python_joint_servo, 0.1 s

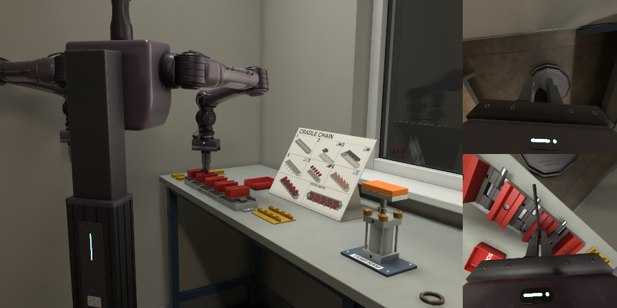R joints 83 32 -101 93 -76 -6 152, 472 -128 99, -1 0 -100, 3 100 0, 4. L joints 80 97 -96 132 -77 -10 -22, 285 369 141, -1 0 -100, 57 -82 0, 26. Torso joints 791. Base. Camera -1213 -740 471, 94 28 -17, 29 -96 0
right.servo_j([1.456, 0.563, -1.768, 1.631, -1.318, -0.109, 2.661])
right.gripper.move(0.004)
left.servo_j([1.394, 1.691, -1.682, 2.300, -1.344, -0.175, -0.376])
left.gripper.move(0.026)
torso.move(0.791)
base.move(0.000, 0.000, 0.000)

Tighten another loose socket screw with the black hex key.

right.servo_j([1.494, 0.557, -1.819, 1.637, -1.289, -0.080, 2.258])
right.gripper.move(0.000)
left.servo_j([1.393, 1.690, -1.682, 2.299, -1.343, -0.176, -0.376])
